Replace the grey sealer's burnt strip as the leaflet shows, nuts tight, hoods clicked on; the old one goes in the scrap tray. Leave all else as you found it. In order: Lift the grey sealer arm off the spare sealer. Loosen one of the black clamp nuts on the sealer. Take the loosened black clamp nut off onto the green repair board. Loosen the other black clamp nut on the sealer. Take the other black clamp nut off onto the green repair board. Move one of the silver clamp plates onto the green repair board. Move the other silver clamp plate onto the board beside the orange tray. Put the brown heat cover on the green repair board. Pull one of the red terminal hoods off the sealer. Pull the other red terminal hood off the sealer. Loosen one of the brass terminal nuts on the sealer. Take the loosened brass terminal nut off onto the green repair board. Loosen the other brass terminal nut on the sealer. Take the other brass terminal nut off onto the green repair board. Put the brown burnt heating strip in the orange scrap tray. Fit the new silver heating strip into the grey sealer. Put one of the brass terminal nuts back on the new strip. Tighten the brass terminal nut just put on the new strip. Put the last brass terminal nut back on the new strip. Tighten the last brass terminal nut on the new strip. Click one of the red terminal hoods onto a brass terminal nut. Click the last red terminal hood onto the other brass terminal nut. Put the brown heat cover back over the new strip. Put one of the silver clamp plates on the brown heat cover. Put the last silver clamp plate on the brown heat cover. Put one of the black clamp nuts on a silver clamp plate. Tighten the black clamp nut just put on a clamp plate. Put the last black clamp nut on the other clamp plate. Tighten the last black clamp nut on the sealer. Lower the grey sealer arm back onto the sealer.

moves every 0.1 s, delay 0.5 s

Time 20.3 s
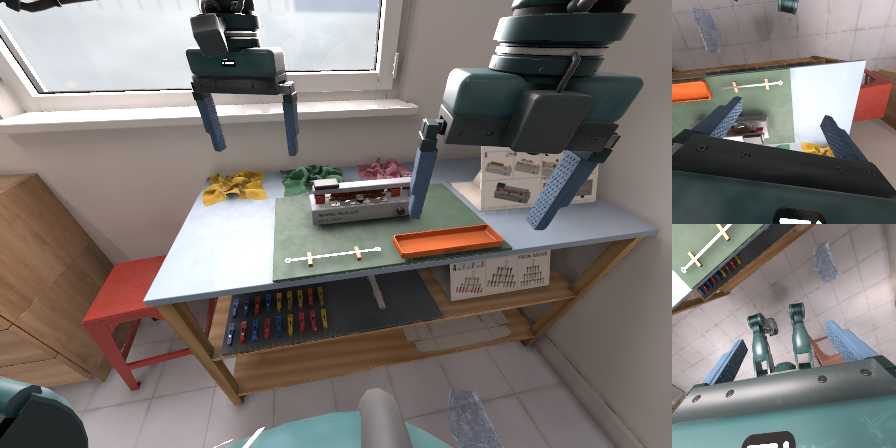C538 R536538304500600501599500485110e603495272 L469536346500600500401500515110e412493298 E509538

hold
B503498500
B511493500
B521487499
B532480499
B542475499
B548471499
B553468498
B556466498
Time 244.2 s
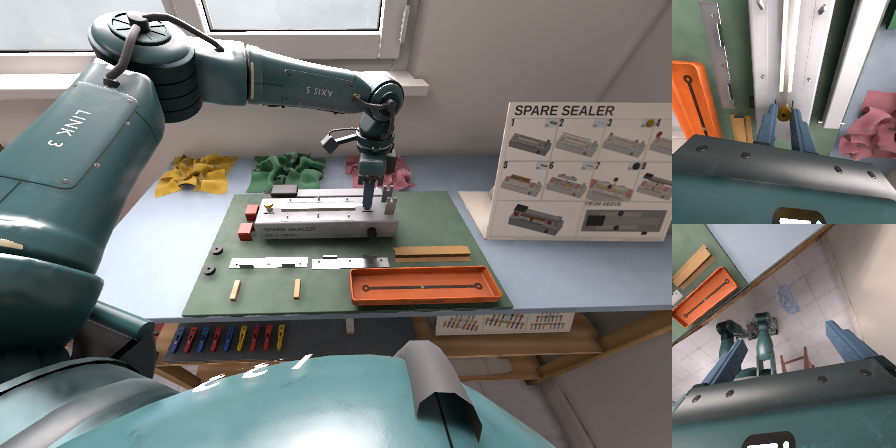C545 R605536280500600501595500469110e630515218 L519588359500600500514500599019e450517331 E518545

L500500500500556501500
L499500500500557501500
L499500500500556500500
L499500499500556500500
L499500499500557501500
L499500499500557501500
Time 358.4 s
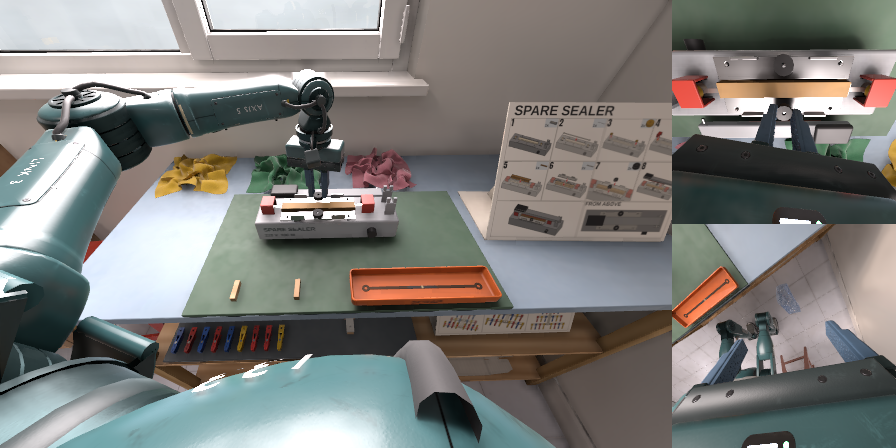C545 R605536280500600501595500469110e630515218 L491589366500600500405500530021e424535330 E518545

hold
L499501501501500500510
L499501501500500500509
L500500500500499500500
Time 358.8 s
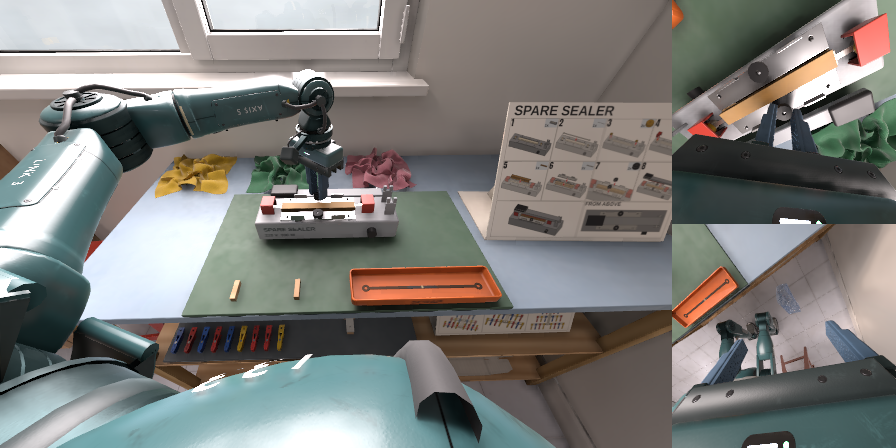C545 R605536280500600501595500469110e630515218 L491589366500600500425500566021e424535330 E518545

hold
L501500500500496500500
L500500500500479500500e501495500
L500500500500459500500
L500499500501449500500
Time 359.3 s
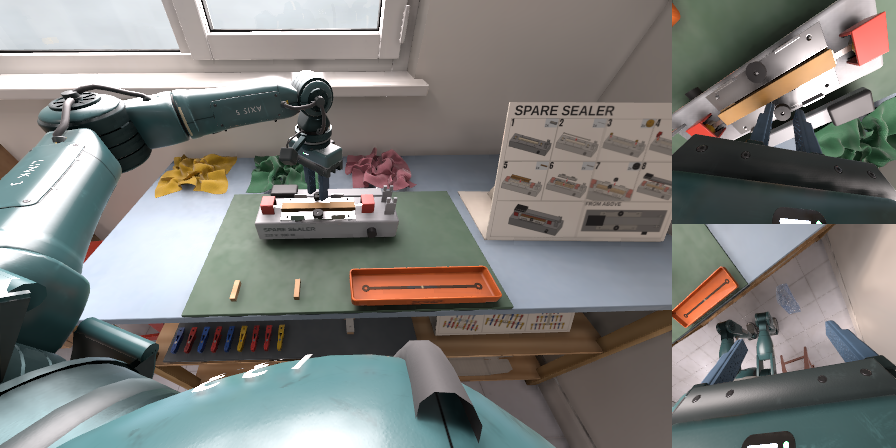C545 R605536280500600501595500469110e630515218 L490589366500600500425500566030e424535330 E518545

L500500500501447500500
L500500500500447500500
L500500500500447499500
L500500500500447499500
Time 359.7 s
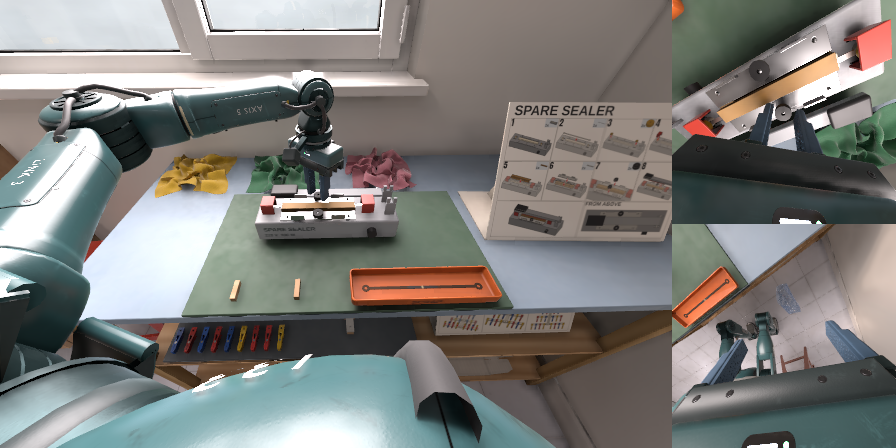C545 R605536280500600501595500469110e630515218 L490589366500600500417500556030e424534330 E518545

L500500500501447500500
L500500500501447500500
L500500500500448500500e501495500
L500500500500448499500
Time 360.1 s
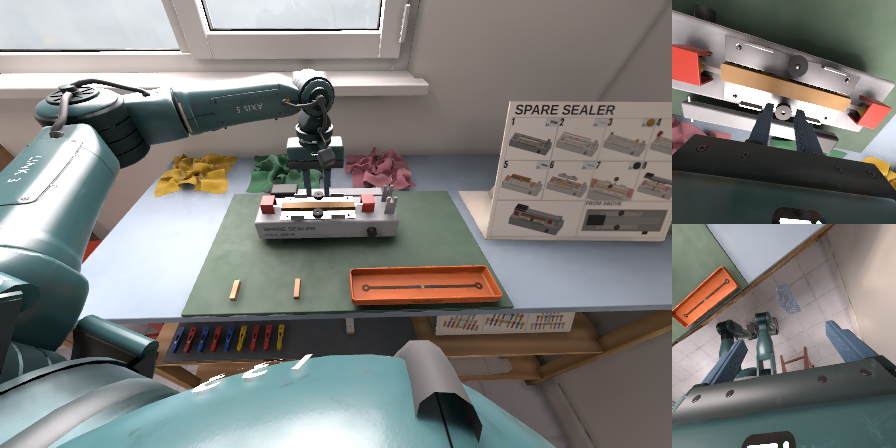C545 R605536280500600501595500469110e630515218 L490589366499600500401499483030e424534330 E518545

L500500500501447499500
L500501500501447500500
L500500500500447500500
L500500499500447500500
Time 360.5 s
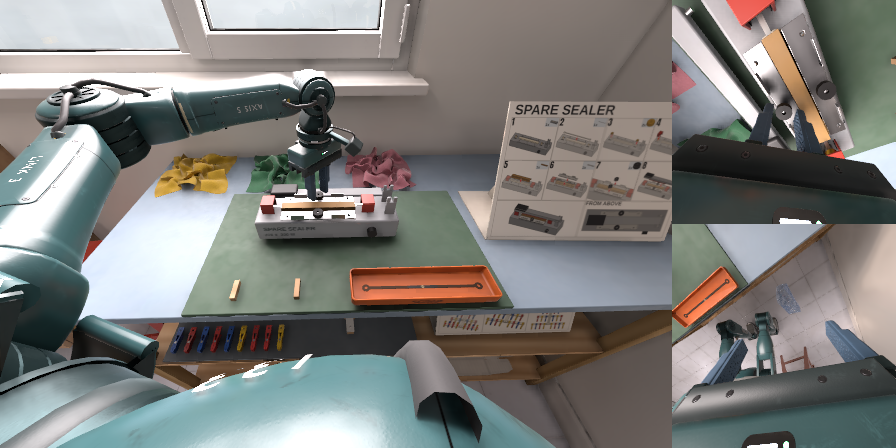C545 R605536280500600501595500469110e630515218 L490589366499600500442500419030e424534330 E518545

L500500499500447500500
L500500500501447500500
L500500500501447499500e500496500
L500500500501447499500
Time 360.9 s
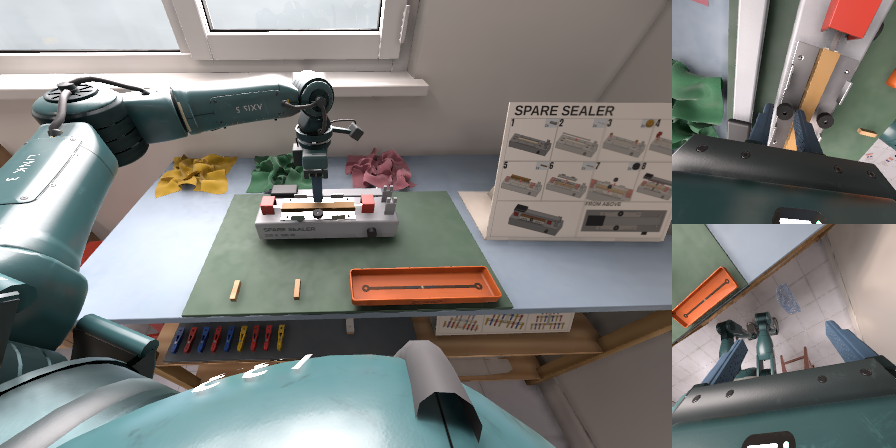C545 R605536280500600501595500469110e630515218 L490589366499600500515501401030e424533330 E518545

L500500500500447500500
L501500500500447500500
L501500500500446500500
L500500500501447500500
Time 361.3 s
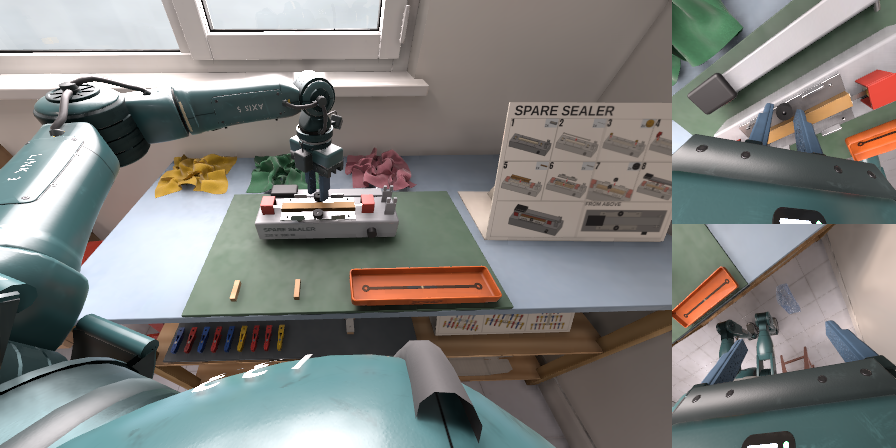C545 R605536280500600501595500469110e630515218 L490589366499600500580501440030e424533330 E518545

L500500500501448500500e499496499
L500500500501447499500
L500500500500446499500
L500500500500447500500
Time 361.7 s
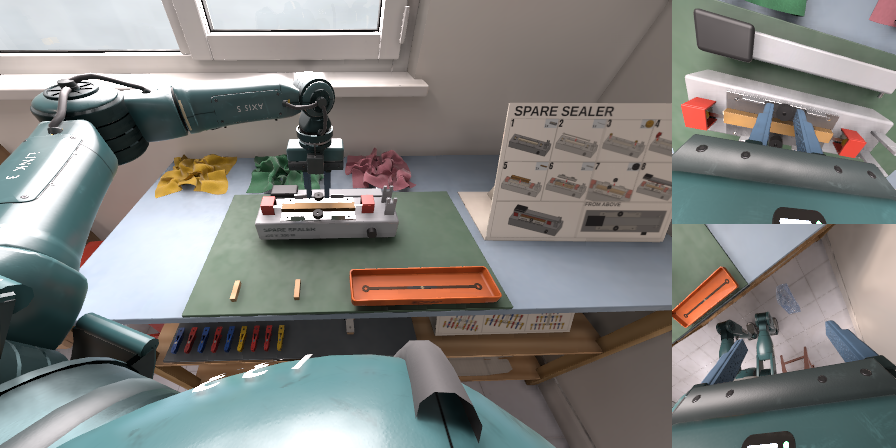C545 R605537280500600501595500469110e630515218 L491589366499600500599501513030e424532330 E518545

L500500500500451500500
L500500500500469500500
L500500500
L500500500500498500500
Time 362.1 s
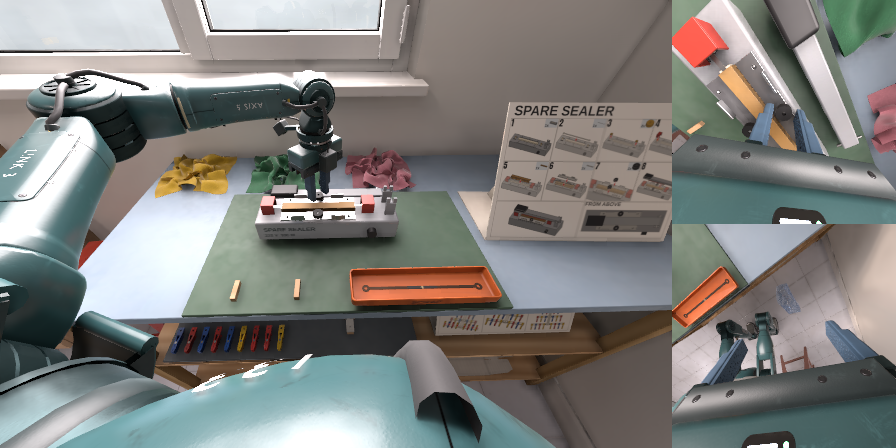C545 R605536280500600501595500469110e630515218 L491589366499600500561500579030e424531330 E518545

L500500500500500500470
hold
hold
hold
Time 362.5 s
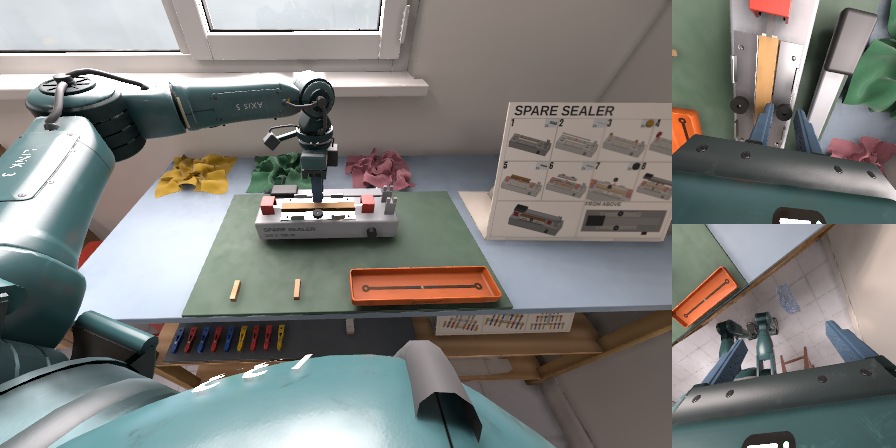C545 R605536280500600501595500469110e630515218 L491589366499600500500500600030e424531330 E518545

L500500500500504500500
L500500500500522500500
L500500500500541500500e500499500
L500500500500551500500
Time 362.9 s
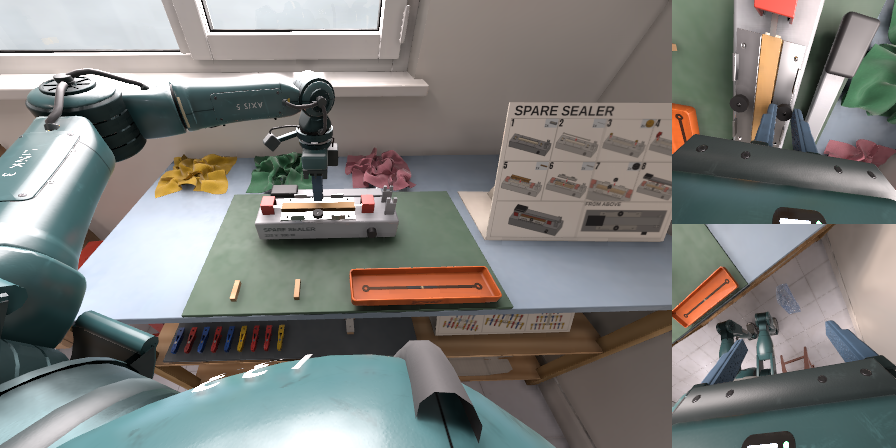C545 R605536280500600501595500469110e630515218 L491589366499600500499500600021e424531330 E518545

L500500500499553500500
L500500500499553501500
L500500500500553501500
L500500500500553500500
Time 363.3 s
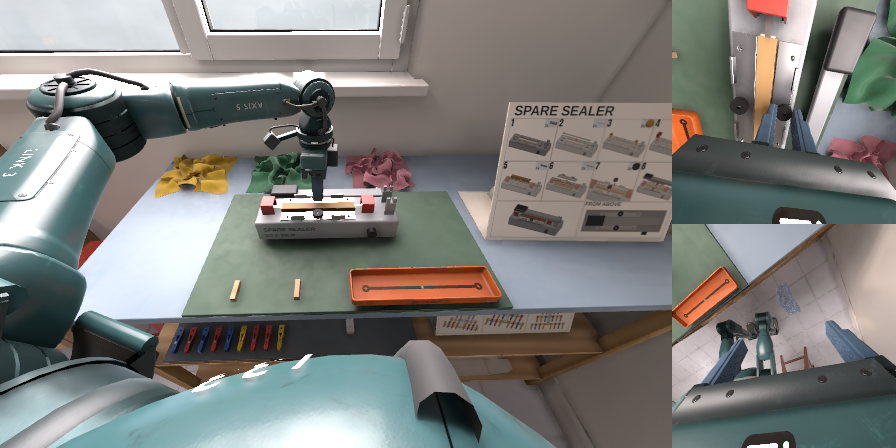C545 R605536280500600501595500469110e630515218 L491589366499600500512500599021e424531330 E518545

L500500500499553500500
L500500500499553501500e501499500
L500500500500553501500
L500500500500553500500
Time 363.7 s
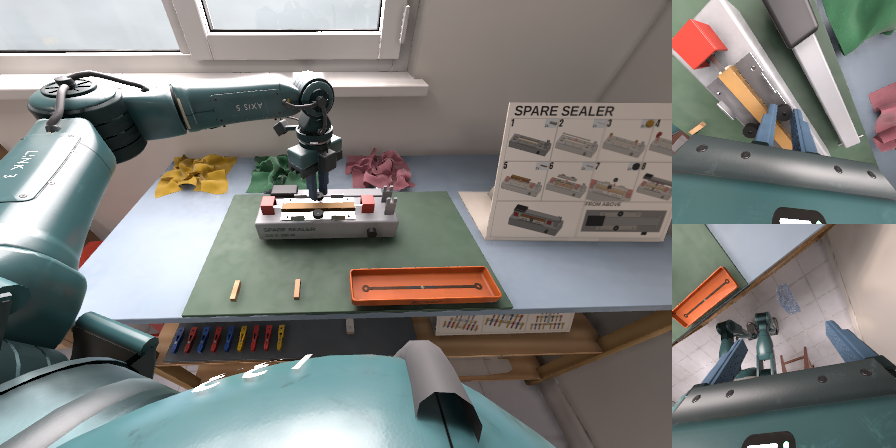C545 R605536280500600501595500469110e630515218 L491589366500600500577501564021e424532330 E518545

L500500500500553500500
L500500500500553501500
L500500500500553501500
L500500500499553500500
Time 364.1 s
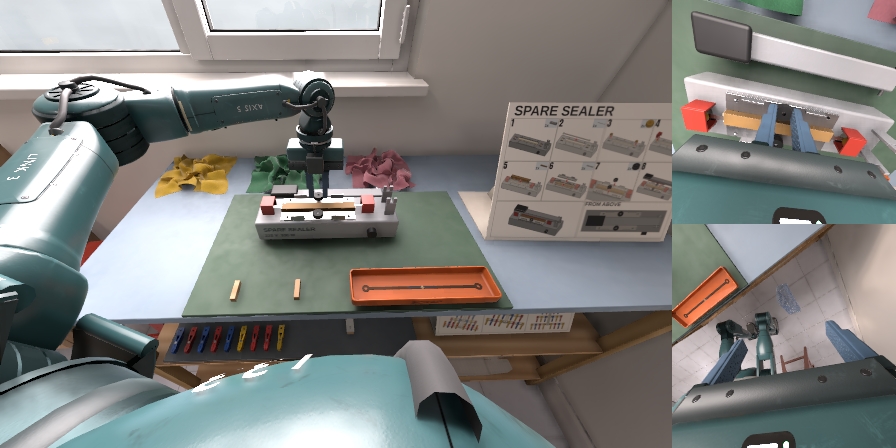C545 R605536280500600501595500469110e630515218 L491589366499600500600501491021e425532330 E518545

L500500500499553500500e500499500
L500500500499553500500
L500500500500553501500
L500500500500552501500
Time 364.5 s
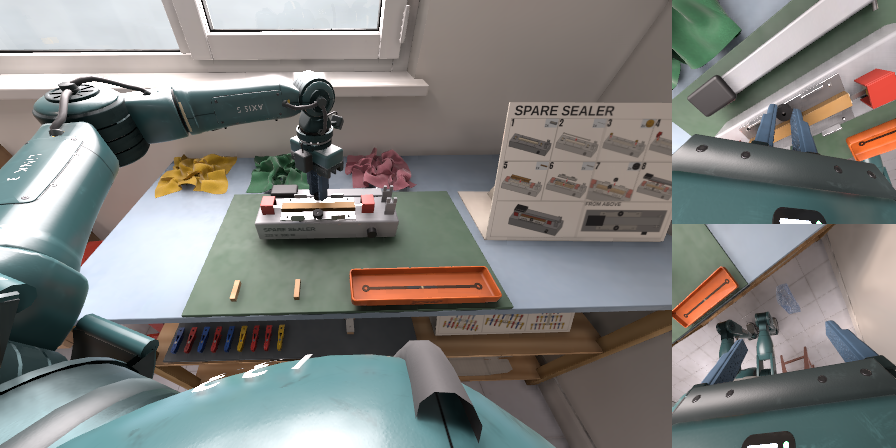C545 R605536280500600501595500469110e630515218 L491589366499600500565501424021e424533330 E518545

L500500500499553500500
L500500500499553500500
L500500500499553501500
L500500500500553501500
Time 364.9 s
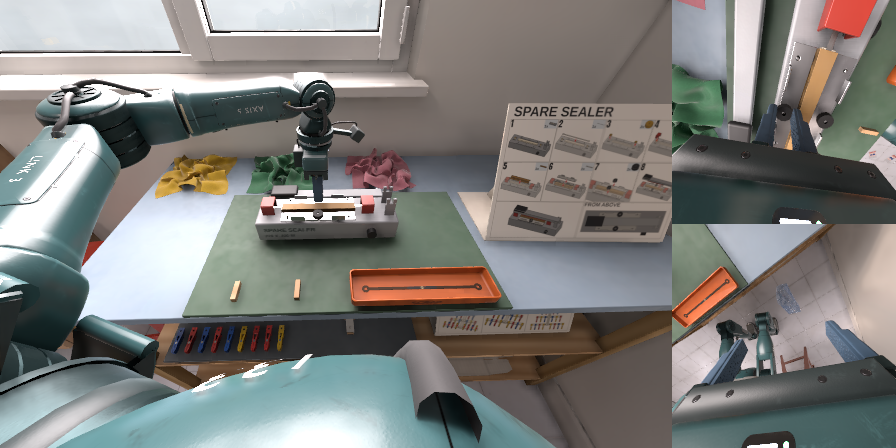C545 R605537280500600501595500469110e630515218 L491590366499600500483500401021e424534330 E518545

L500500500500553501500e501497500
L500500500499553501500
L500500500499553501500
L500500500500554500500
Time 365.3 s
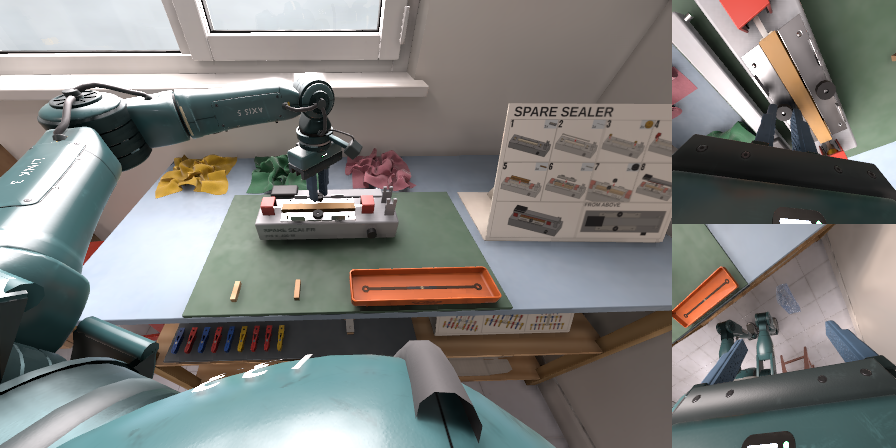C545 R605537280500600501595500469110e630515218 L491590366500600500425500434021e424535330 E518545

L500500500500550500500
L500500500500532500500
hold
hold
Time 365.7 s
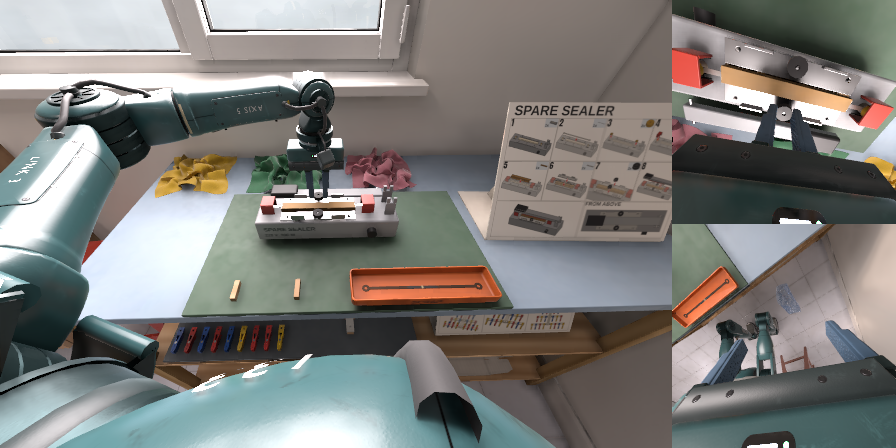C545 R604536280500600501595500469110e630515218 L491589366500600500400500504021e424534330 E518545

hold
L500500500500500500510
L500500500500500500509
hold
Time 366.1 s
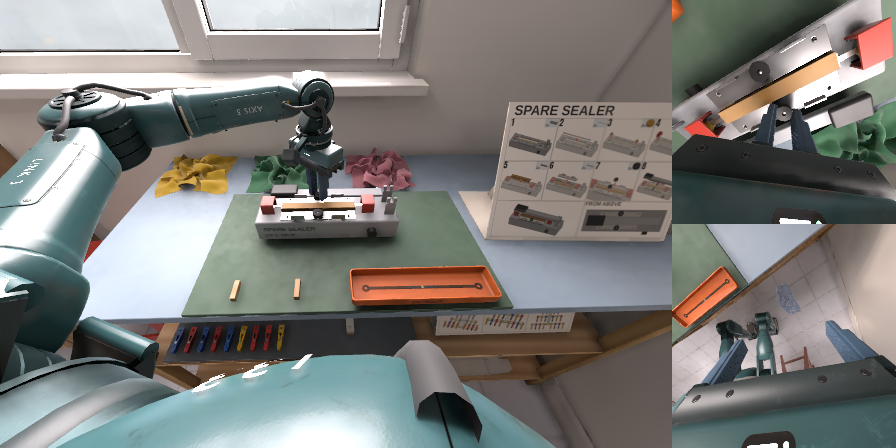C545 R605536280500600501595500469110e630515218 L491589366500600500424500565021e424535330 E518545

hold
L500500500500488500500
L500500500500468500500
L500500500500453500500
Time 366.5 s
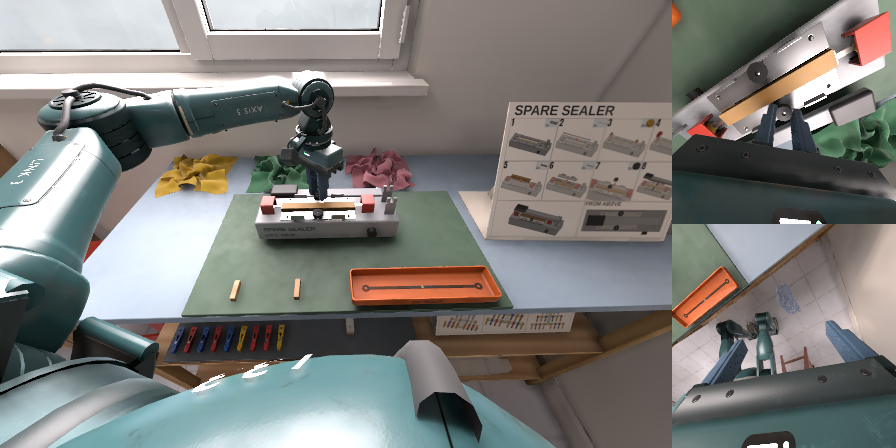C545 R605536280500600501595500469110e630515218 L491589366500600500425500566025e424535330 E518545

L500500500500448500500e501495500
L500500500500447500500
L500499500501447500500
L500500500501447500500
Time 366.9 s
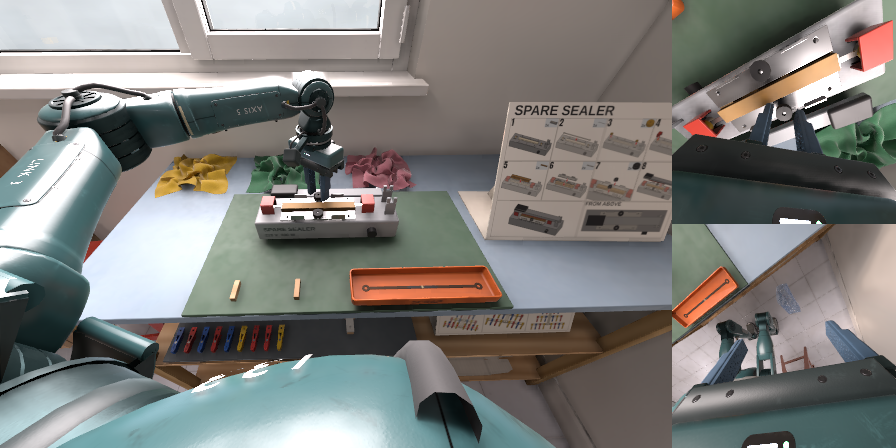C545 R605536280500600501595500469110e630515218 L491589366500600500413500549030e424535330 E518545

L500500500501446500500
L500500500500447499500
L500500500500447499500
L500500500500447500500
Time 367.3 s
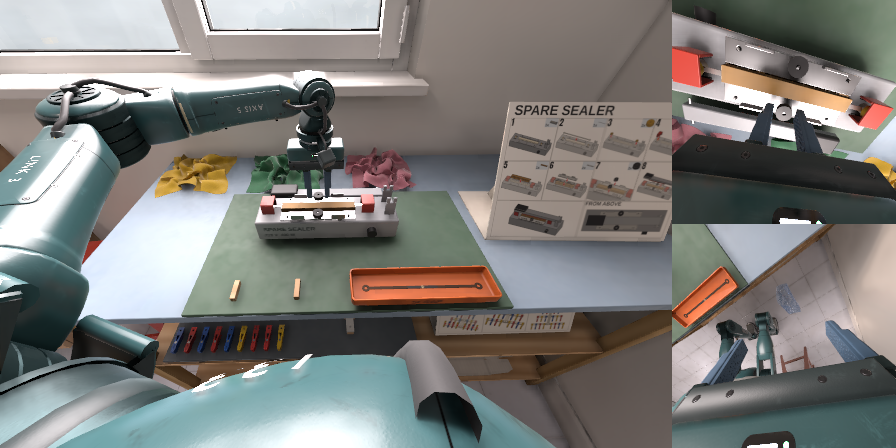C545 R605536280500600501595500469110e630515218 L491589366499600500403499475030e424533330 E518545

L500500500501448500500
L500500500501447500500e501495500
L500500500501446499500
L500500500500447499500
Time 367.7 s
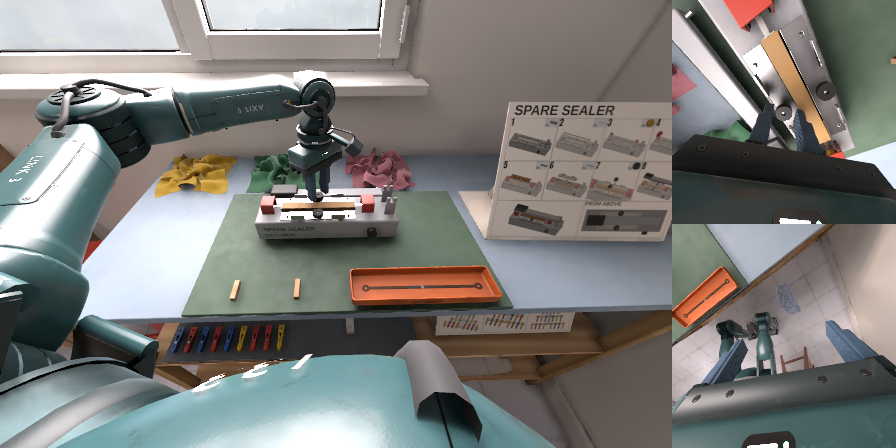C545 R605536280500600501595500469110e630515218 L491589366499600500441500419030e424534330 E518545

L500500500500447500500
L500500500500447500500
L500500500501447500500
L499500500501447500500
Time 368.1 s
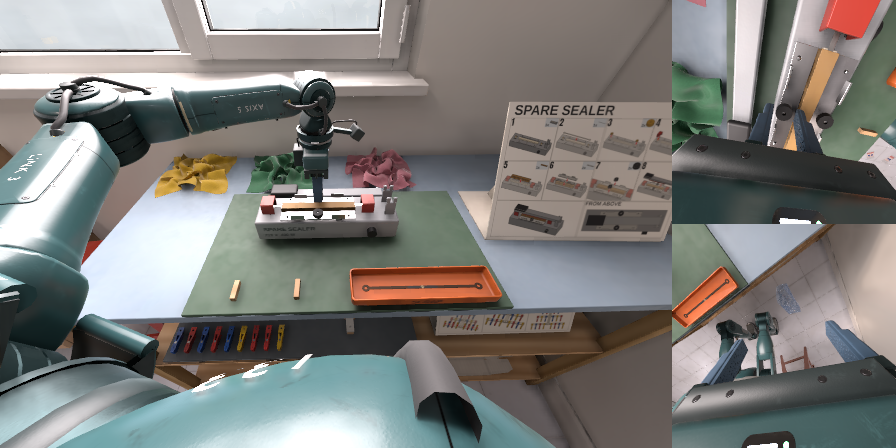C545 R605536280500600501595500469110e630515218 L491589366499600500515500401030e425533330 E518545

L500500500501447500500
L500500500500448500500e501496500
L500500500500447499500
L500499500501446499500
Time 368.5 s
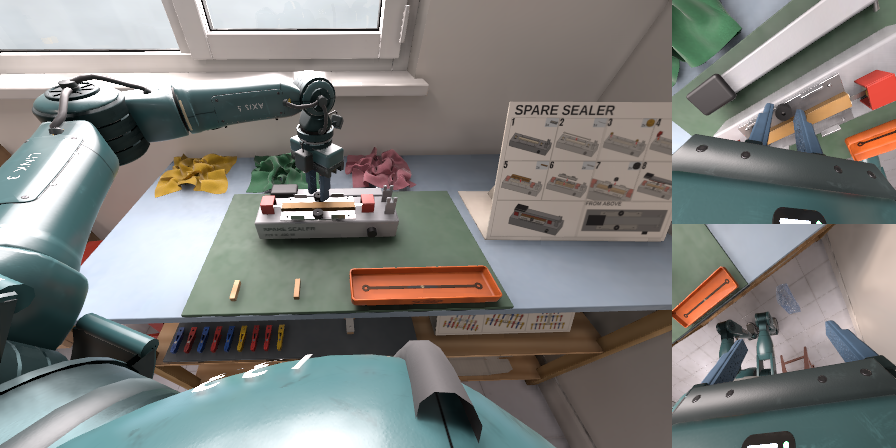C545 R605536280500600501595500469110e630515218 L491589366499600500580500440030e425532330 E518545

L500500500500447500500
L500500500500448500500
L500501500500447500500
L500500500500447500500
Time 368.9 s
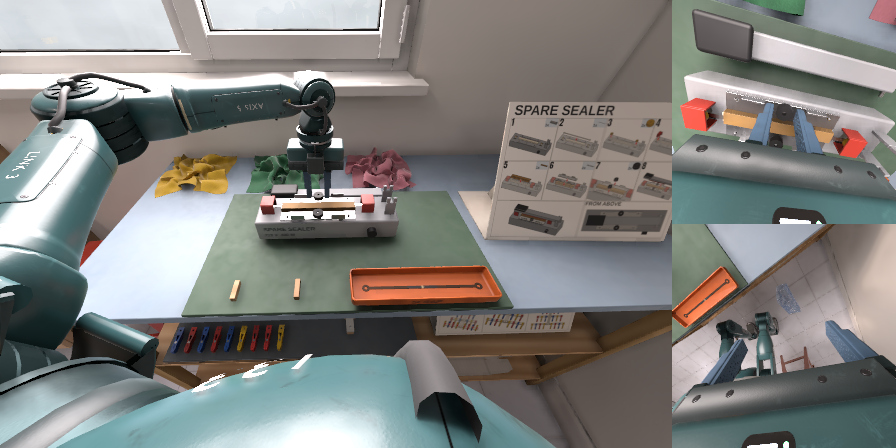C545 R605536280500600501595500469110e630515218 L491589366499600500599501513030e425532330 E518545

L500500500500447500500e501496500
L500500500501459500500
L500500500501480500500
L500500500500494500500
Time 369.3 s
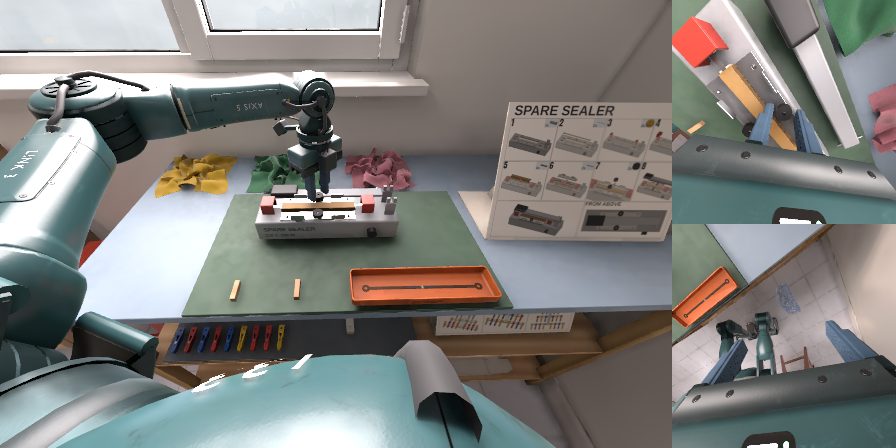C545 R605536280500600501595500469110e630515218 L491589366499600500562500578030e424531330 E518545

hold
L500500500500500500470
hold
L500500500
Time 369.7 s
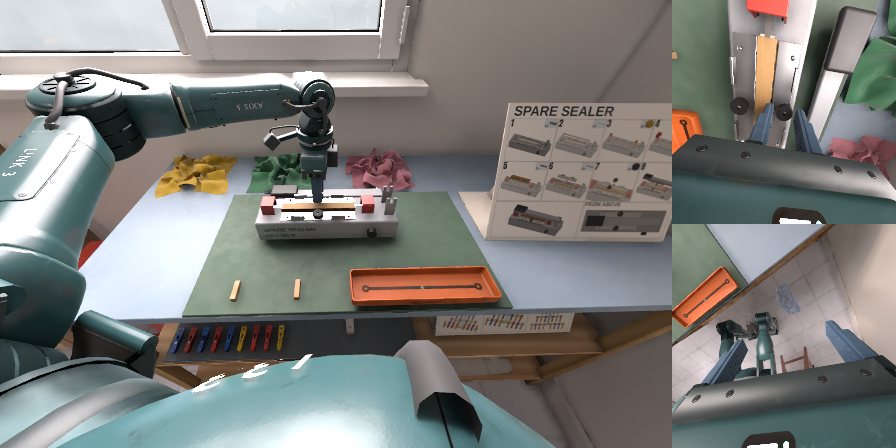C545 R605536280500600501595500469110e630515218 L491590366499600500501500600030e425531330 E518545

hold
L500500500500512500500
L500500500499533500500
L500500500499548500500
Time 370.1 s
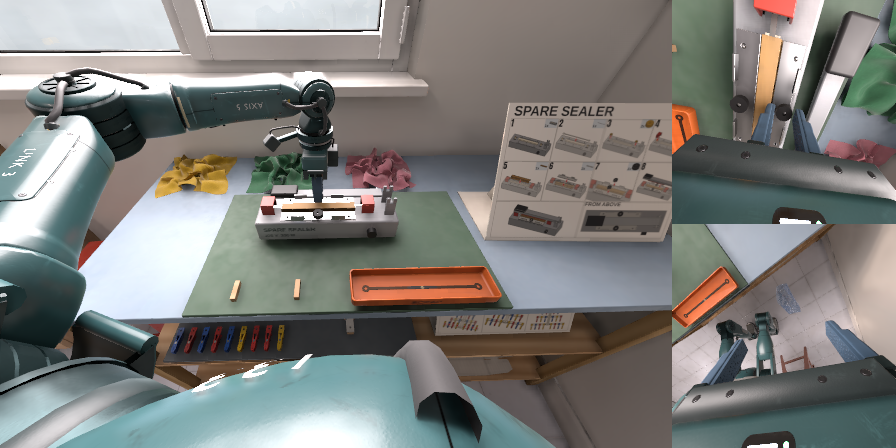C545 R605537280500600501595500469110e630515218 L491589366499600500499500600022e425531330 E518545

L500500500499552500500
L500500500500553500500
L500500500500553500500
L500500500500553501500e501498500
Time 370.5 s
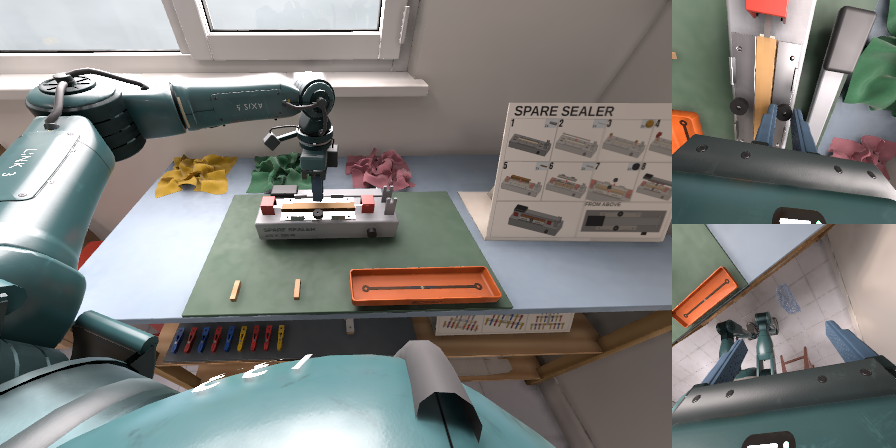C545 R605536280500600501595500469110e630515218 L491590366499600500512500599021e424531330 E518545

L500500500500553501500
L500500500499553501500
L500500500499553501500
L500500500500553500500
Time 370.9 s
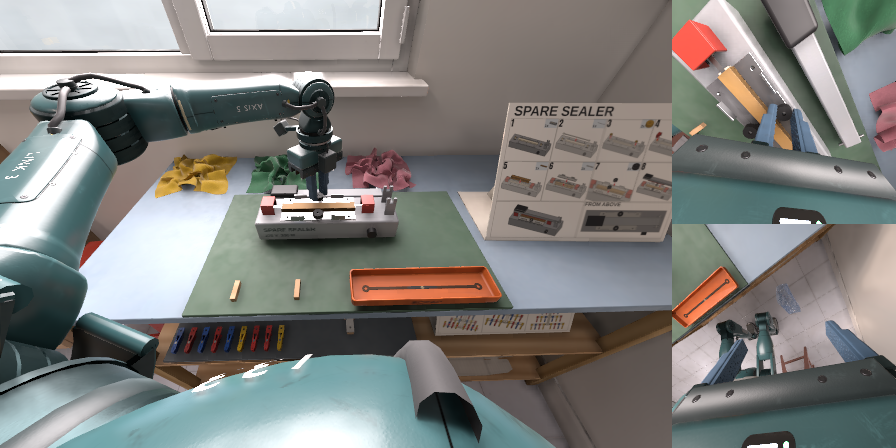C545 R605536280500600501595500469110e630515218 L491590366500600500577500564021e424532330 E518545

L500500500500553500500
L500500500500553500500
L500500500499553501500
L500500500499553501500e501498500
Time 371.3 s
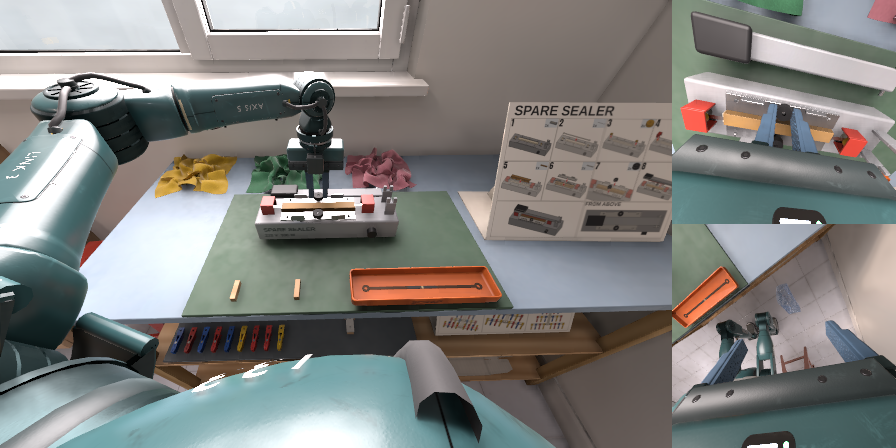C545 R605536280500600501595500469110e630515218 L491589366499600499600501491021e425532330 E518545

L500500500499553500500
L500500500499553500500
L500500500499552500500
L500500500499553500500
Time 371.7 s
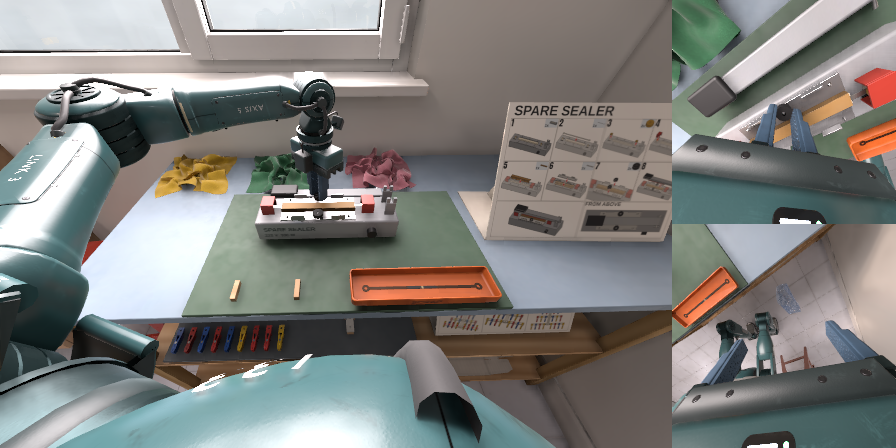C545 R605536280500600501595500469110e630515218 L491589366499600500564501424021e424533330 E518545

L500500500499553500500
L500500500500553500500
L500500500500553501500
L500500500500554501500e500499500
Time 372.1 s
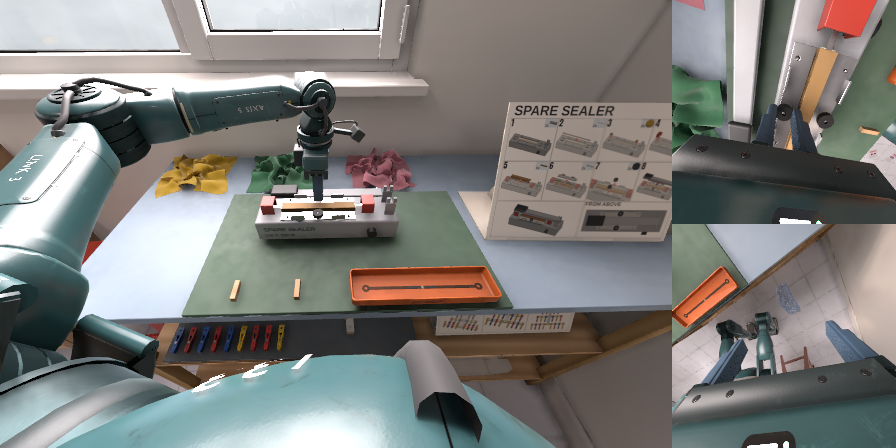C545 R605536280500600501595500469110e630515218 L491589366499600500493500400021e425533330 E518545

L500500500499552501500
L500500500499553501500
L500500500499553500500
L500500500500553500500
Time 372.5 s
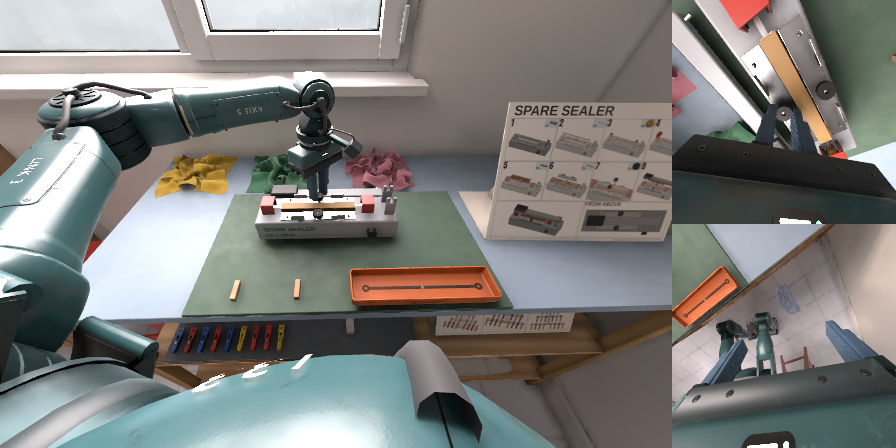C545 R605536280500600501595500469110e630515218 L491589366499600500425500434021e424534330 E518545

L500500500500553500500
L500500500500542501500
L500500500500521501500
hold
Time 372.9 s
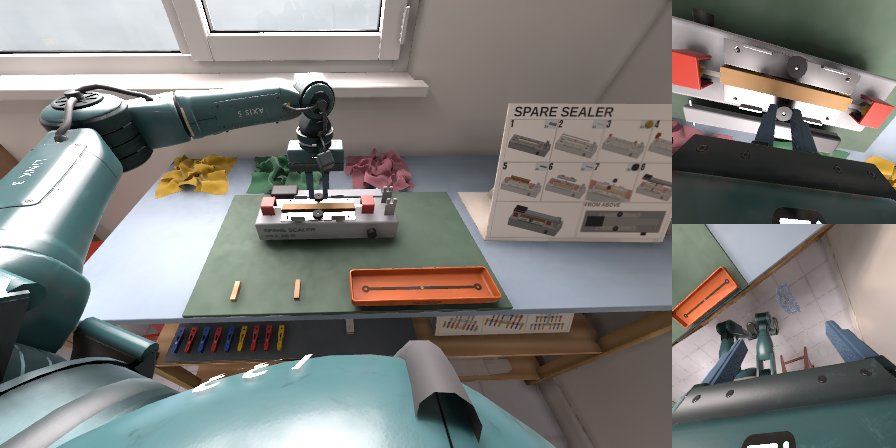C545 R605537280500600501595500469110e630515218 L491590366499600500400499506021e424535330 E518545

hold
L500500500500500500510
L500500500500500500508
hold
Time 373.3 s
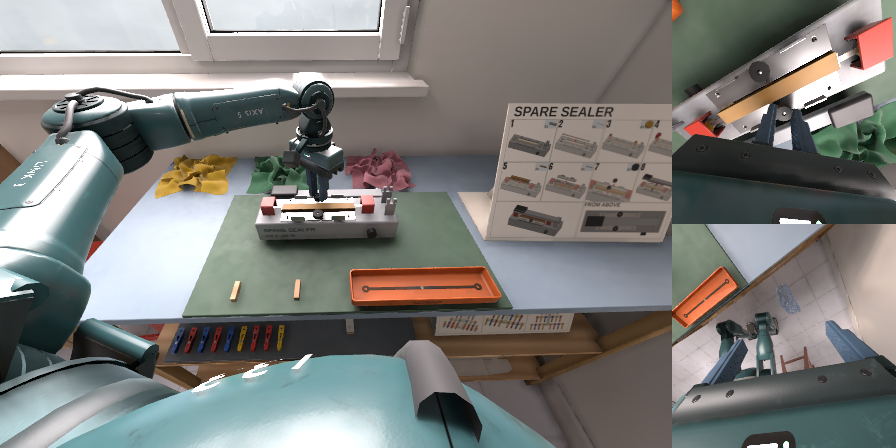C545 R605537280500600501595500469110e630515218 L491590366499600500424499565021e424536330 E518545

hold
L500500500500496500500
L500500500500478500500e501495500
L500500500500459500500
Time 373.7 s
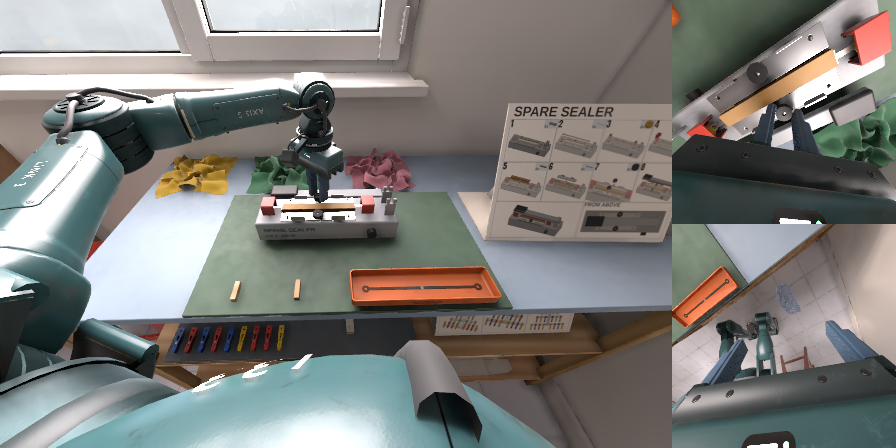C545 R605537280500600501595500469110e630515218 L491590366499600500426499567028e424536330 E518545

L500499500501450500500
L500500500501448499500
L500500500501448499500
L500500500500447500500
